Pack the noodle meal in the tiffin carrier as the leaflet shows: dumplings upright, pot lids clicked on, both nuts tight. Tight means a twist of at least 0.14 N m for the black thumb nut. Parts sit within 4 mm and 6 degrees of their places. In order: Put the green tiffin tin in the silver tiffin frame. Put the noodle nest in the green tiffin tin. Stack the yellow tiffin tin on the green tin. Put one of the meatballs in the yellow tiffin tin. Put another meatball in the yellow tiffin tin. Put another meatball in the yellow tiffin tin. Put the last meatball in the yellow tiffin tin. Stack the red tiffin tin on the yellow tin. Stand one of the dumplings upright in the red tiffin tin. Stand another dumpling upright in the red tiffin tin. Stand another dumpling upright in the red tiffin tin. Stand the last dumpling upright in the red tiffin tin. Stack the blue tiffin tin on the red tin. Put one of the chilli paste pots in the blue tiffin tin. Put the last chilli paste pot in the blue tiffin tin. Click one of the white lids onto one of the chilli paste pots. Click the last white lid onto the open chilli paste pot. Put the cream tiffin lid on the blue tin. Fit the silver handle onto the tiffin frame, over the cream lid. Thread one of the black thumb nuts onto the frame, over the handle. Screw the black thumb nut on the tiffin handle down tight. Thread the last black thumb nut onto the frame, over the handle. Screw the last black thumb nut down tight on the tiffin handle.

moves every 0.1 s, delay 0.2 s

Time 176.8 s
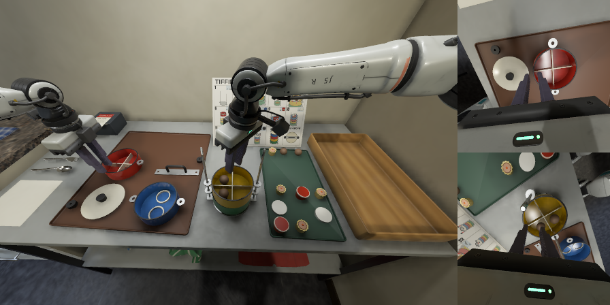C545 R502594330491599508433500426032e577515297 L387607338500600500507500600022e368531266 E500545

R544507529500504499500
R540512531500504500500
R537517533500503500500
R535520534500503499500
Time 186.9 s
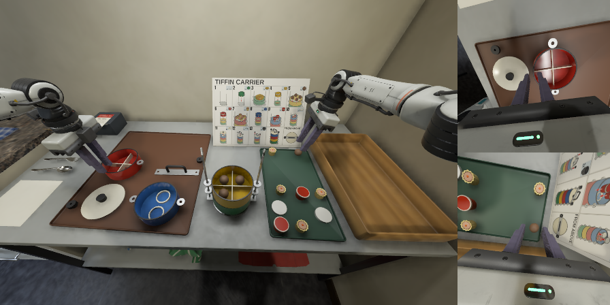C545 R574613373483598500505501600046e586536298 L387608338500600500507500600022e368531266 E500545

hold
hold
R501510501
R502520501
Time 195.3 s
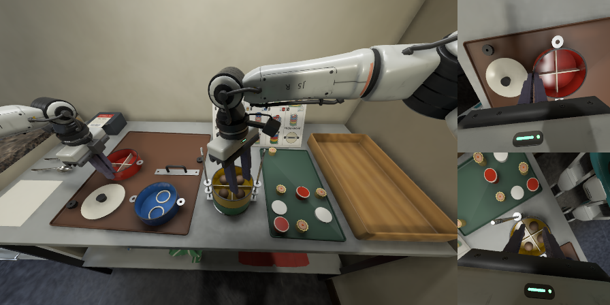C545 R505596315513598489434500425047e567518301 L387618338500600499507501600005e369534267 E500545

R530491537503501502500 L534465505e509484511
R537495532503502503500 L542471506e512484514
R542501521503502503500 L546475507e515487518
R545508508503502503500 L548476507e518487520
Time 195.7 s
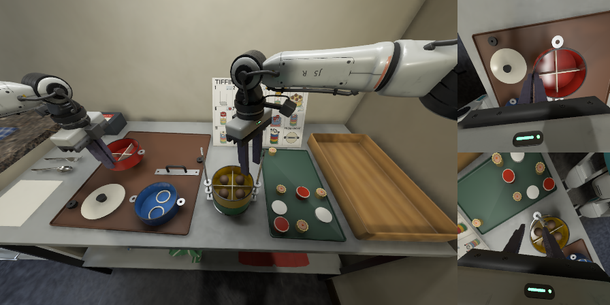C545 R515593329510599491433500426047e574518299 L396603339500600500507500600005e371528269 E500545

R546514497503501503500 L548477507e520487520
R546517489502501502500e544505477 L548478507501499500500e522487519
R545517485502502502500 L548477507
R544517485502502502500 L547477507
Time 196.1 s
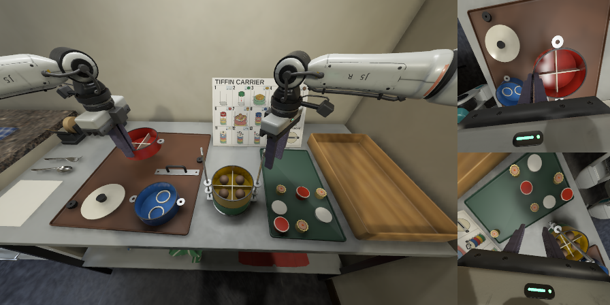C545 R535596333505600495431500427047e592520293 L417593342500600499507501600005e379522278 E500545

R539516486502501502500 L547477507
R531513489501501501500 L547477507
R522509493501501501500 L547477507
R515506495 L547478507
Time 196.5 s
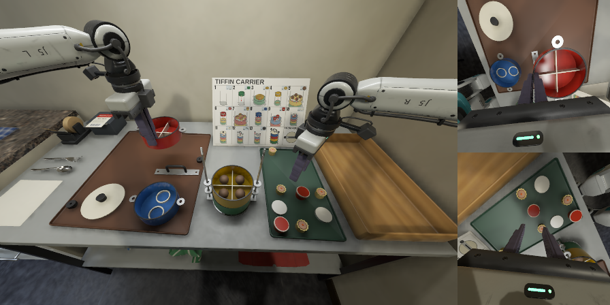C545 R554603327501600499429500429047e610524280 L438582345500600500506500600005e391516287 E500545

R509503496 L548478507e539486513
R504501498 L548477507501499499500
L547477507
L547478506
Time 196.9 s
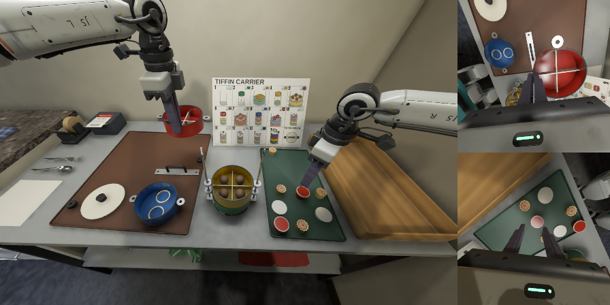C545 R561606324500600500429500430047e616527274 L459573348500600499506501600005e408511294 E500545

R500500500 L546477500
L544476491
R500500500 L537477478501499500500
L526479464
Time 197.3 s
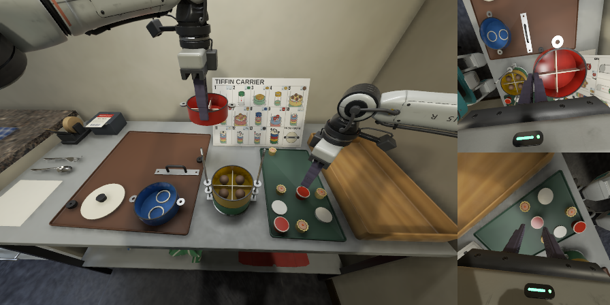C545 R561606324500600500429500430047e616527274 L481562350500600499505501600005e428507297 E500545

L517482455
L510485451e485481489
L507488449e484482488
L506490448e486485489
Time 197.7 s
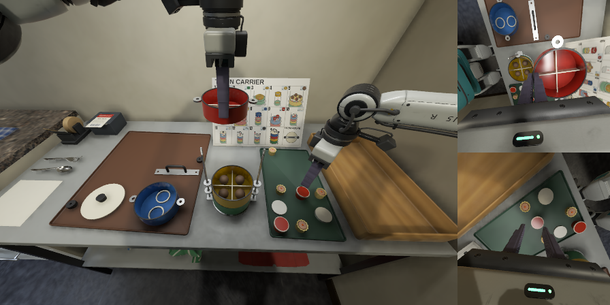C545 R561606324500600500429500430047e616527274 L493553335500600501504499600005e432501295 E500545

L505500451e488490492
L505517457499499500500e490497496
L504528469e493503500
L502530484
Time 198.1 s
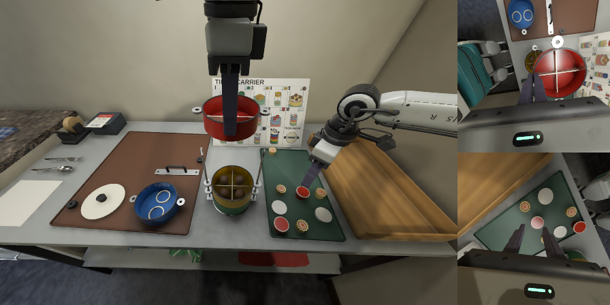C545 R561607324500600500429500430047e616527274 L496550313500600501504499600005e426494290 E500545

L500524495
L499517499
L500510500
L500504500
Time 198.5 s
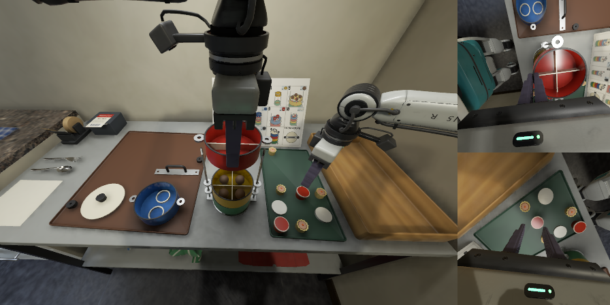C545 R561606324500600500429500430047e616527274 L497562304500600500503500600005e424496291 E500545

L500501500
hold
hold
hold
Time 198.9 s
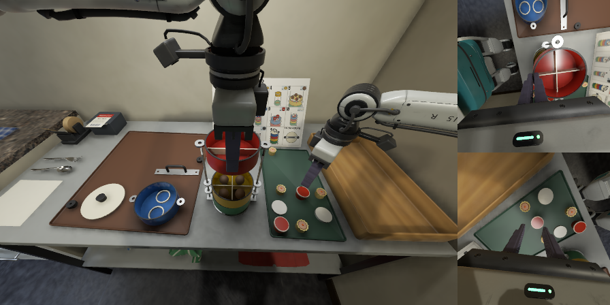C545 R561606324500600500429500430047e616527274 L497565304500600500503500600005e423497292 E500545

L500501500
L501503500
L501505500501499500500
L501506500
L500506500
L500506500
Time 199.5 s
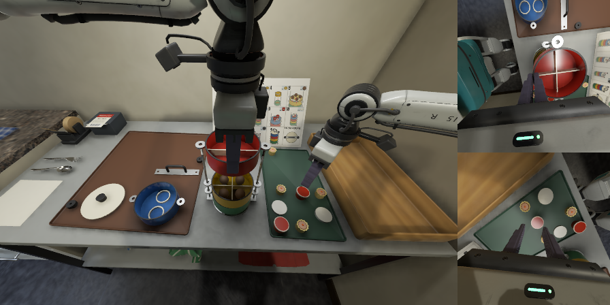C545 R561606324500600500429500430047e616527274 L498566304500600500502500600005e424498292 E500545

L500505500
L500504500
hold
hold
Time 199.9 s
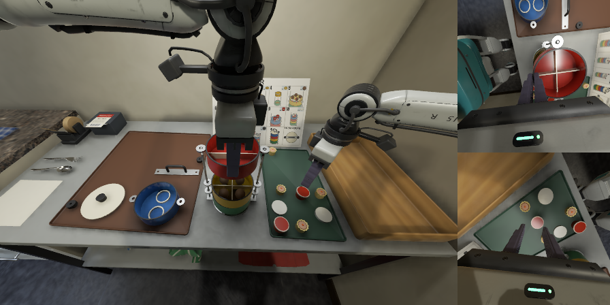C545 R561606324500600500429500430047e616527274 L498569304500600500502500600005e424499293 E500545

hold
L500511500
L500524500
L500536500
